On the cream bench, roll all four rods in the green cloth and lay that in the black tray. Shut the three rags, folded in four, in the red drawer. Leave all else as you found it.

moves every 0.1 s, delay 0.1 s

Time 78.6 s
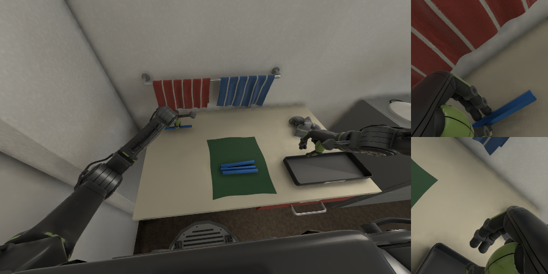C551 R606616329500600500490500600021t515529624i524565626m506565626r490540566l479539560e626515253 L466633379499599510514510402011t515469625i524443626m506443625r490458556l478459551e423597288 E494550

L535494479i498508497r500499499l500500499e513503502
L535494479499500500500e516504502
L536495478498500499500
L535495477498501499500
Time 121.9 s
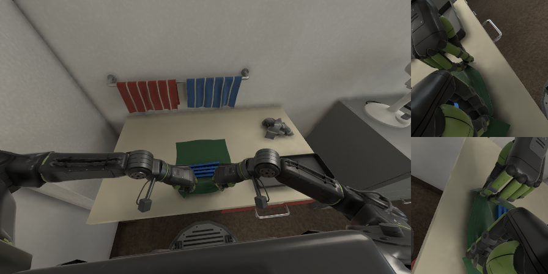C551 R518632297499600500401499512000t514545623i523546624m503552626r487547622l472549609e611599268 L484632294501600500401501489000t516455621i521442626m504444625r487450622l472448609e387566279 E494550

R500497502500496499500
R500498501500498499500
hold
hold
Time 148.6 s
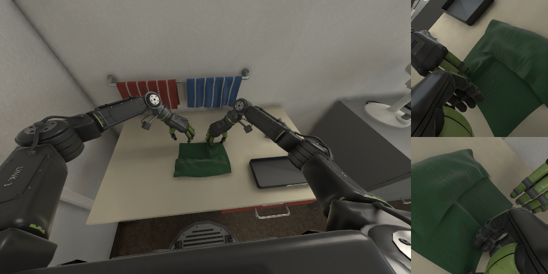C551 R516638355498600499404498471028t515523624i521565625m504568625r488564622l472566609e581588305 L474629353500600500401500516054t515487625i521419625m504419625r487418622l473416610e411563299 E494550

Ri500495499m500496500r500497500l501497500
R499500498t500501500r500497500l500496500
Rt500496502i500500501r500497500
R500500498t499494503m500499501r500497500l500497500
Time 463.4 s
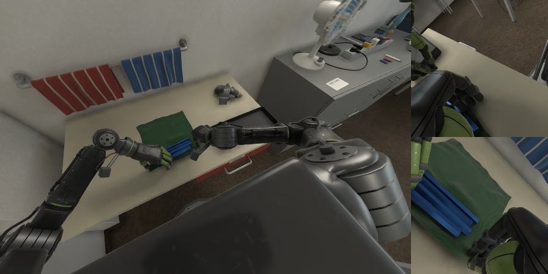C558 R496631324497600504437495577000t515538625i523549625m504550626r487547621l472549610e589591313 L454636300507599491401507492060t514491625i521417625m504417626r487416621l472414609e398601239 E474557

L500501499500486499500t503500500
L501501499500487499500
L501501498500488500500t502497500i500502500m500501500r500506500l500506500
L501501498500491500500t501492500i500505500m500503500
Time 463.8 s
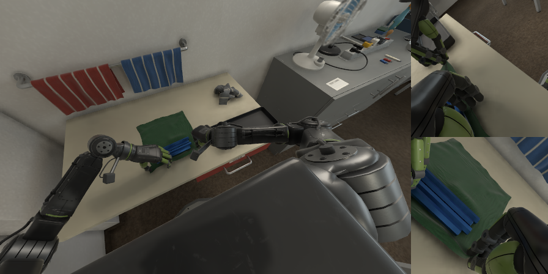C558 R496631325497600504437495577000t515538625i523549625m504550626r487547621l472549610e589591313 L455636300509599493404507473060t514492624i521417625m504417625r487416621l472415609e397602233 E474557

L500501499500494500500t501492500r500506500
L500501499r500504500l500503500
Li500502500m500503500r500504500l500504500
Lt501498500i500502500m500503500r500504500l500504500
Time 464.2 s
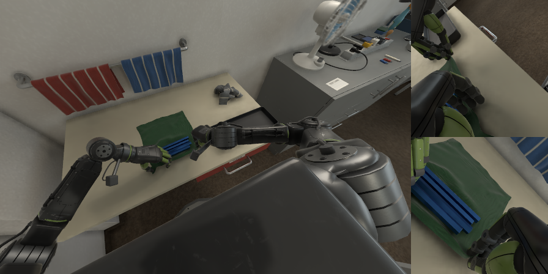C558 R496631325497600504437495577000t515538625i523549625m504550626r487547621l472549610e589591313 L455636300509599494406506466051t515486624i521422625m504419626r488423621l472421609e397603231 E474557

Lr500504500l500503500
Lm500503500l500502500
Li500501500r500502500l500502500
Lr500502500
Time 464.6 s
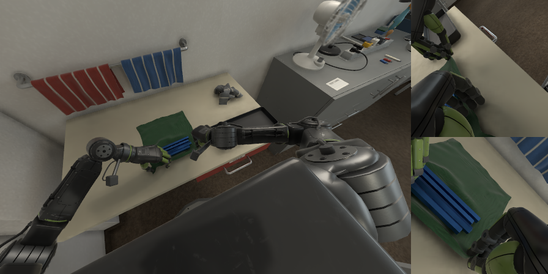C558 R496631325497600504437495577000t515538625i523549625m504550626r487547621l472549610e589591313 L455636300509599494406506466048t515486624i521423625m504422626r488427621l472425609e397603231 E474557

Ll500502500
Li500501500m500501500r500502500
hold
L500500499500498499500t500501500i500498500m500498500r500497501l500497501
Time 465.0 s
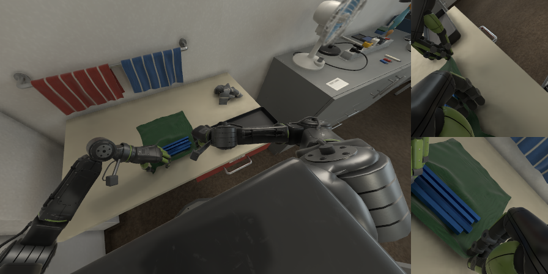C558 R496631325497600504437495577000t515538625i523549625m504550626r487547621l472549610e589591313 L455636300509599494406506466047t515486624i521424625m504423626r488429621l472427609e397603231 E474557

L500500500500496499500t500506500i500491500m500492500r500492501l501491501
L499501500500495500500t500510500i500486500m500487500r500485501l501485500
R501499500 L499501500500493500500t501511500m500488500r500487500l500485498
R501498500 L498500501500491500500t501511500m500490499r500487499l500490498
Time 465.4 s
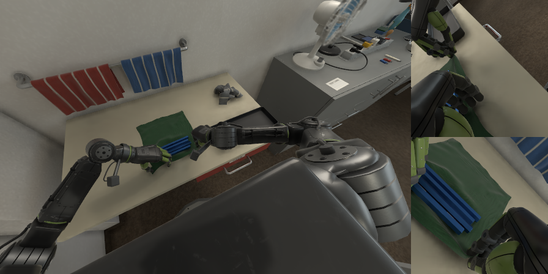C558 R496631325497600504437495577000t515538625i523549625m504550626r487547621l472549610e589591313 L455636300509599494408506461060t514489624i521414625m504415626r488418623l473415610e397603230 E474557

L498501502499490500500t501509500m500495500r500493499
R501498499 L497501502500489500500t501508500i500499500m500499500
L497500501500489500500m500502500
R501499500 L497501500500490500500t500506499
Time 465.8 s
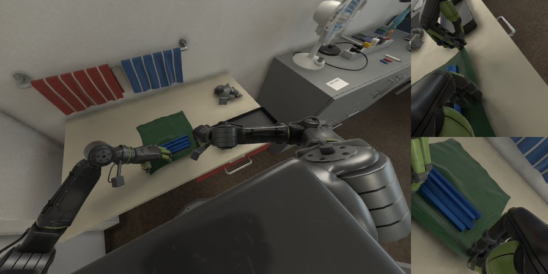C558 R496631325497600504437495577000t515538625i523549625m504550626r487547621l472549610e589591313 L454636302510599495415506448073t515497625i521410625m504408625r488409622l472408608e397604228 E474557

R501499500 L498501501500490500500t500500499i500502500m499500500r500505500l500505501
L498501501500490500500t500494500i500504500m499500500
R502498500 L498500501500491500500t500489500i500507500m500502500r499505500
L499500500500493500500t500492500r499504500l500502500
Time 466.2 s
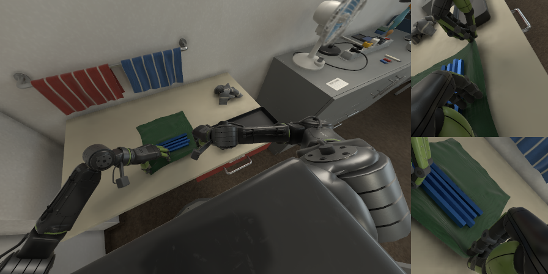C558 R496631325497600504437495577000t515538625i523549625m504550626r487547621l472549610e590591313 L454636303510599496423505436070t515495624i521413625m504409625r488413622l472413609e397605225 E474557

L500500500500495500500m500503500r500504500l500503500
Li500502500m500504500r500505500l500505500
L500500500i500502500r500505500
Lm500503500l500503500
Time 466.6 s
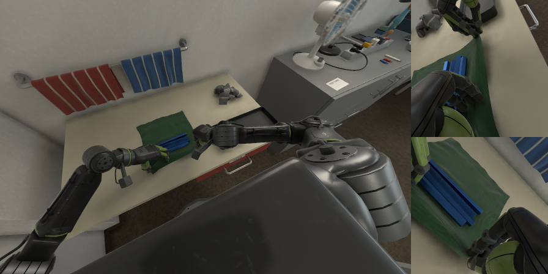C558 R497631325497600504437495577000t515538625i523549625m504550626r487547621l472549610e590590313 L453636303510599496427505432059t515489624i521417625m504413625r488418622l473417609e398605224 E474557

Li500502500m500502500r500503500l500502500
Lt500498500i500502500m500502500l500502500
L499500499501499499500t500491500i500505500m500504500r500502500l500502500
L499500498502498499500t501482498i500509499m500506499l500502500
L498500497504496499500t501477497i500512499m500507499r500502500l500502500
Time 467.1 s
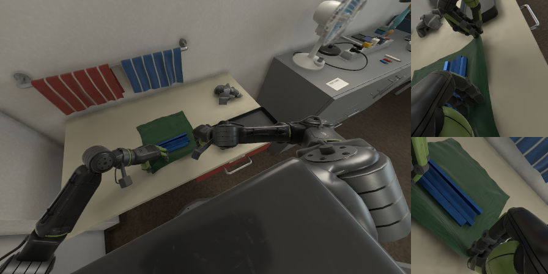C558 R497631325497600504437495577000t515538625i523549625m504550626r487547621l472549610e590590313 L453636303511599497428506431055t515488624i521420625m504417625r487422622l472420609e398605224 E474557

L497500497504494499500t501480496i500512498m500508499r500505500l500504500
L497499498503493501500t499508502i500496501m500503501r500501500l501500500
L498499499503492503500r500499500l500499500
L499500499501494504500t499515503
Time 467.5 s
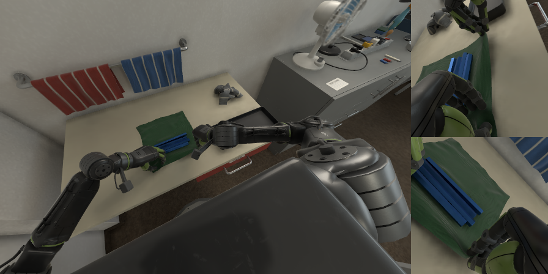C558 R497631325497600504437495577000t515538625i523549625m504550626r487547621l472549610e590590313 L452636302511599502433509426024t516467622i521432624m504425624r487426622l473423609e398606219 E474557

L499501499499497503500t500509501
Lt500509500
Lt499510500
R500499499 L500499499500500500500
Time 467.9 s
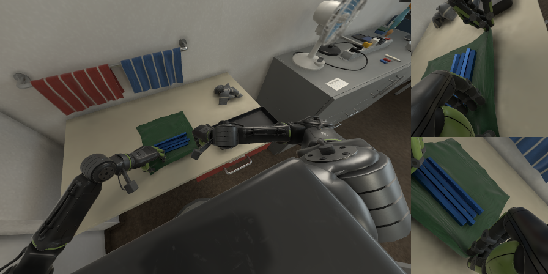C558 R496631325497600504437495577000t515538625i523549625m504550626r487547621l472549610e590590313 L452636303507600504438507422039t516477624i521424626m504424625r487423622l472421609e398607218 E474557

Lt498509501
hold
Lt499503501
Lt500501500
hold
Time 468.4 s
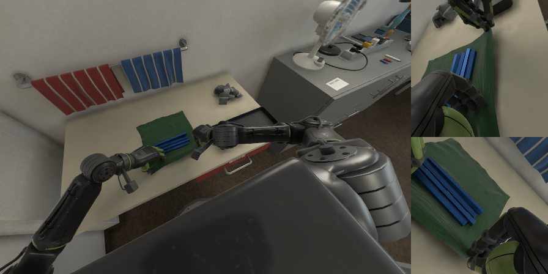C558 R496631325497600504437495577000t515538625i523549625m504550626r487547621l472549610e590591313 L452636303507600503438507422047t515486625i521424626m504424625r488423622l472421609e398607219 E474557

Lt500500499
L500501499500500501500t500499500
L500501499499499502500
L500501500t500499500
L501502500499500501500t500499500
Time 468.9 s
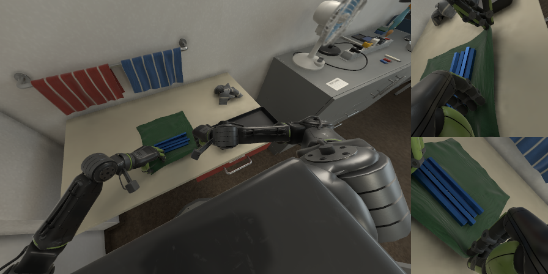C558 R496631325497600504437495577000t515538625i523549625m504550626r487547621l472549610e590591313 L452636303505600502438505422046t515485624i521424626m504424625r488423622l472421609e399607219 E474557

L501503499499499502500t500498500
L500503499499499502500
Lt500497500
hold
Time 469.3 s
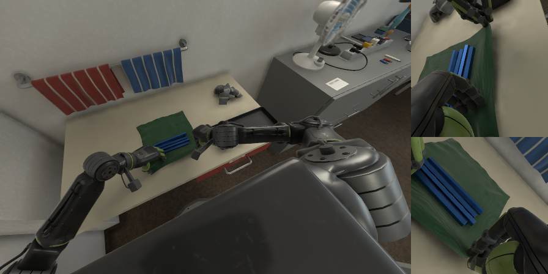C558 R496631325497600504437495577000t515538625i523549625m504550626r487547621l472549610e590591313 L451636303502600501439502421046t515484624i521424626m504424625r488423622l472421609e399607221 E474557

hold
L500502500500500499500t500497500
hold
Lt500491500i500509500m500509500r500509500l500508500
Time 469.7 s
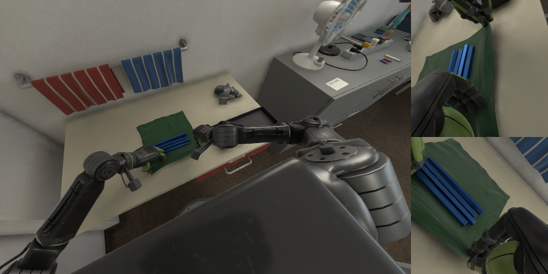C558 R496631325497600504437495577000t515538625i523549625m504550626r487547621l472549610e590591313 L451636303502600500439502421045t515484624i521423626m504424625r488423622l472421609e399607221 E474557

L501502500t500488500i500513500m500512500r500512500l500512500
L502502501t500488500r500511500
L502502502t500489500
L502503502t501493499i500504499m500502499r500507500l500507500
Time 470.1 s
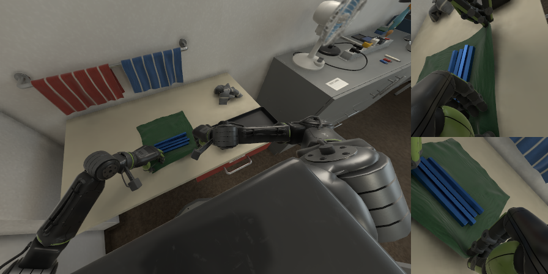C558 R496631325497600504437495577000t515538625i523549625m504550626r487547621l472549610e590591313 L452636303502600500439502421027t514477625i521435626m504435626r487435622l472433609e399607221 E474557

L502503502t502485496i500508497m500505498r500507500l500507500
L503503502t502479494i500512497m500507498r500507500l500507500
Lt502484495i500508498
L502500501t500494499m500503500l500502500
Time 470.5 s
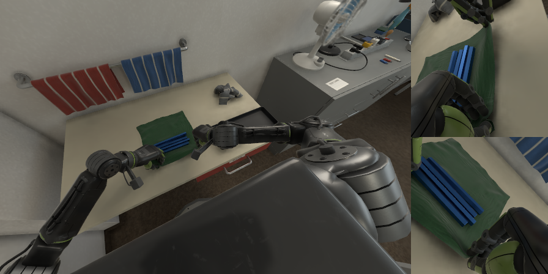C558 R496631325497600504437495577000t515538625i523549625m504550626r487547621l472549610e590590313 L453637304503600500439502421003t516461621i521445623m504441624r487442622l472440609e400607222 E474557

L501500501t500500501r500503500l500503500
L501500501t499504502i500500501m500500501
Lt499505501i500499501r500503500l500503500
Lt499505501m500500501r500502500
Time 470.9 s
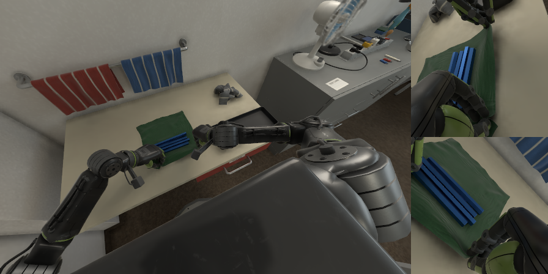C558 R496631325497600504437495577000t515538625i523549625m504550626r487547621l472549610e590591313 L453637305503600501439502421002t516461622i521446623m504443624r487445622l472443609e400608223 E474557

Lt499505501i500498501r500502500l500502500
Lt500504502
Lt500504502m500499501
Lt500504502i500498501
Li500499501m500500501r500501500l501501500
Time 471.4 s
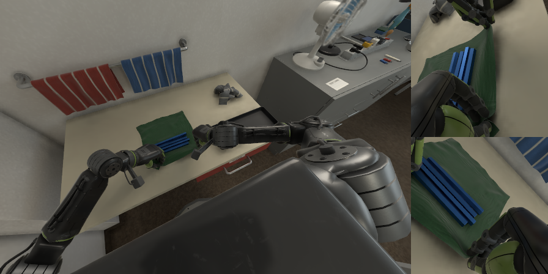C558 R496631325497600504437495577000t515538625i523549625m504550626r487547621l472549610e590591313 L453636305503600501439502421005t516464623i521445624m504443625r487447622l472445609e400608223 E474557

Lt500501500i500501500m500501500
L500501499t500494498i500505499m500503499
Lt501486495i500509497m500505498r500501500l500501500
L501501500t501483494i499510496m500506498
L501500500r500501500l500501500
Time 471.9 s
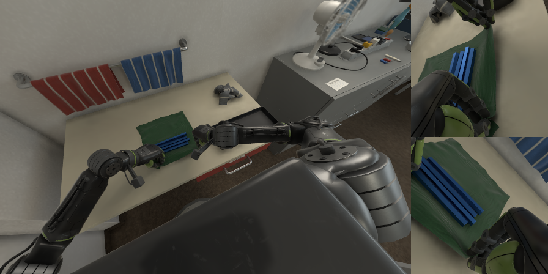C558 R496631325497600504437495577000t515538625i523549625m504550626r487547621l472549610e590591313 L453637305503600501439502421000t516460622i521448624m504446624r487449622l473447609e400608223 E474557

L501500500r500501500l500501500
L501500500t502487495i500509497m500502500r500502500l500502500
L501499500i500510497
L501499501m501502500
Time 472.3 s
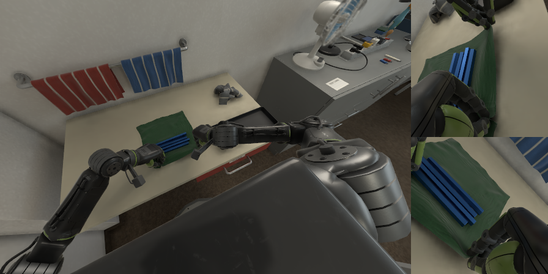C558 R496631325497600504437495577000t515538625i523549625m504550626r487547621l472549610e590591313 L454636305503600501439502421000t516458622i521447624m504449623r487450622l472448609e401608224 E474557

L501500500t501486495i499511496m501503499r500502500l500501500
Ll500501500
L500500499
Lt502485494l500502500
L500500499i499512495m500503499
L500498498500499500500
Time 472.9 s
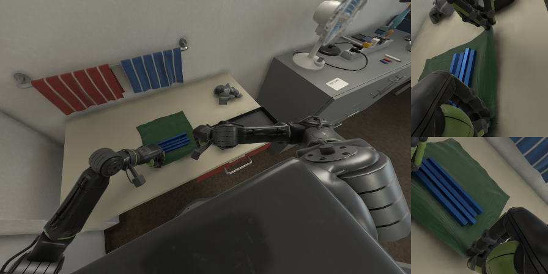C558 R496631325497600504437495577000t515538625i523549625m504550626r487547621l472549610e590591313 L454636306503600501439502421000t516458622i521448625m505450623r487452622l472450609e401608224 E474557

L499496498501498500500
L499493497502497500500
L499491496502496500500
L499490495501496500500
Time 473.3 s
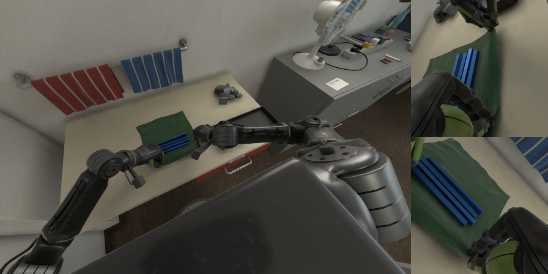C558 R496631325497600504437495577000t515538625i523549625m504550626r487547621l472549610e590591313 L454634305503600502442504419000t516458622i521447625m505452623r487452622l472451609e401608223 E474557

L499491496501497500500
L499493497501497500500r500501500
L499495498501498500500
L500497498
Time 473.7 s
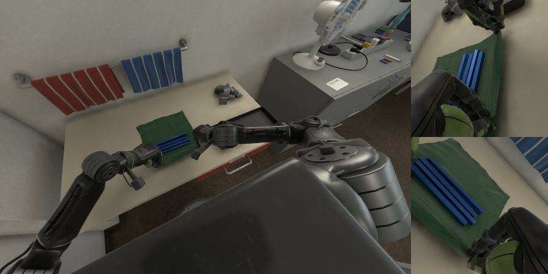C558 R496631325497600504437495577000t515538625i523549625m504550626r487547621l472549610e590590313 L453631304503600504446505416000t516458622i521447625m505452623r487453622l472451609e400608221 E474557

hold
hold
R500498500500498500500 L500498500
R500497500500496500500 L499497501
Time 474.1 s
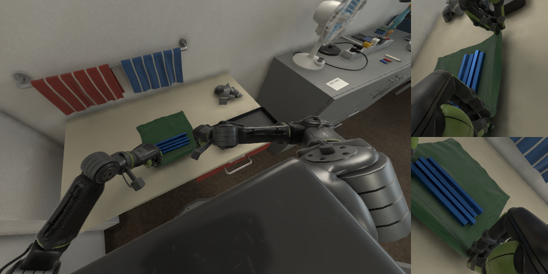C558 R496631325497600504436495577000t515538625i523549625m504550626r487547621l472549610e590591313 L453631303503600504446505416000t516458622i521447625m505452623r487453622l472451609e400608221 E474557

R500496501500494500500 L499495502499501499500
R499495502499492500500 L499494503499502499500
R499493503499490500500 L498493504
R499493503499488500500 L498493504499502500500
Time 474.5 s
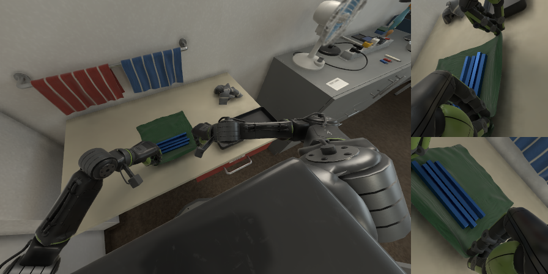C558 R496629326497600502429496570000t515538625i523549625m504550626r487547621l472549610e591588314 L453629305504600503444505417000t516458622i521447625m505452623r487453622l472451609e400607223 E474557

R498493504499488499500 L498492504498502499500
R498493504499488499500 L497492505499502499500i499513495
R498493504498488500500 L497493505499502499500
R498494504498488500500 L498494505498503499500
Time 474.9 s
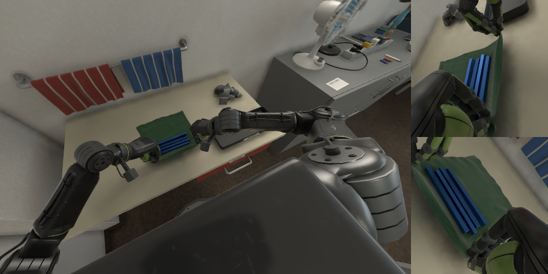C558 R495627327497600500417498556000t515538625i523550625m504550626r487547621l472549610e593583316 L452626307505600501442504419000t515457622i521447625m505452623r487453622l472451609e399606227 E474557

R498495505498488499500 L498494505498503499500t502485494
R498495505498487499500 L497494506498502499500
R498495505497488500500 L497494506498502499500
R498495506497488500500 L497495506498503499500m500502500
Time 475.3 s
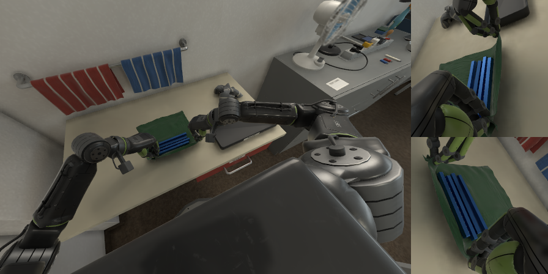C558 R494625330498600496408500539000t514539625i523550626m504550626r487547621l472549610e593579318 L451624310507600498439502421000t515457622i521447626m505452623r487453622l472451609e398604231 E474557

R498495507497488500500 L496495506498503499500
R497495507497488499500 L496495506497502498500
R496496507496488499500 L497495506497503498500i499514495m500502499
R496496508496489500500 L497495507497503498500t502485494
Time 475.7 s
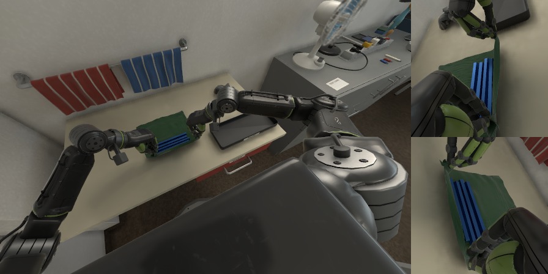C558 R492623333500600491403502522000t514539625i523550626m504550626r487547621l472549610e591576321 L449622313509599493436501423000t515457622i521447626m505452624r487453622l472451609e398602235 E474557

R497496507497490500500 L497496506498502499500
R497496506497491500500 L497497505498502499500t502484493i499514494m500502499
R497497504497493499500 L498498503498502499500m500503499
R499498503498495499500 L498499502i498515494
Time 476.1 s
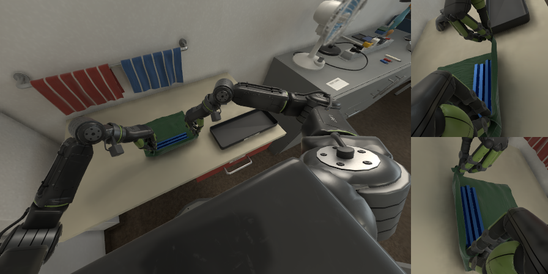C558 R491622336501599485400503508000t514539625i523550626m504550626r487547621l472549610e588576324 L448621315511599489433499426000t516457623i522447626m504453623r487453622l472451609e398600239 E474557

R500499501
L499499499500500500500
hold
Lt502484493
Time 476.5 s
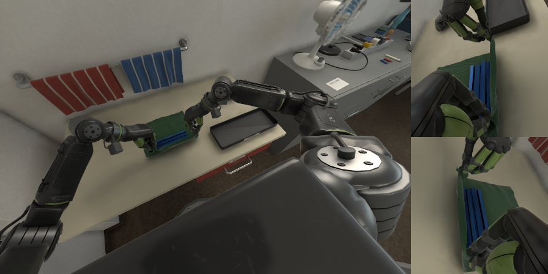C558 R491621336502599484400503505000t514539625i523550626m504550626r487547621l472549610e586576325 L448621316511599488432499426000t515457623i521447626m504453624r487453622l472451609e399600240 E474557

hold
L500499499
hold
Li499516494
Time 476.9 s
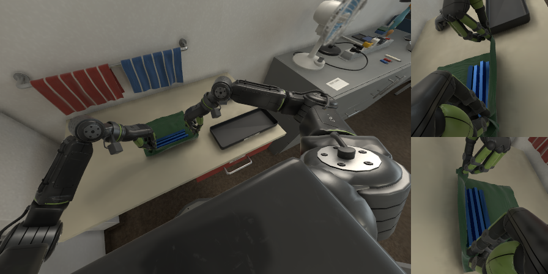C558 R491621336502599484400503505000t514539625i523550626m504551626r487547621l472549610e586576325 L448621316511599488432499426000t515456622i521446627m504453624r487453622l472451609e399600240 E474557

R500499499
hold
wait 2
R500499501499499500500 L499499501499500499500
R499500503498498500500 L498500503498501499500
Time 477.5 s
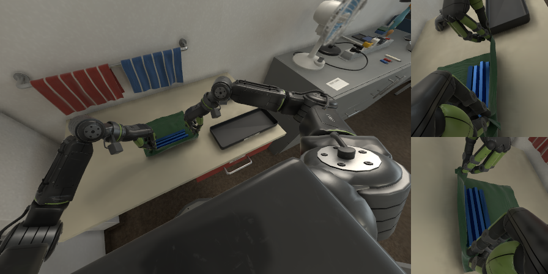C558 R491622336502599484400503505000t514539625i523550626m504551626r487547621l472549610e586576325 L448621316511599488432499426000t515456622i522447627m504453624r487453622l472451609e399600241 E474557

R497500505498497499500 L496500505498501499500
R496501507497497499500 L496500507497502498500
R496501509496496499500 L495501508496502498500
R496502510495496498500 L495503509496502498500
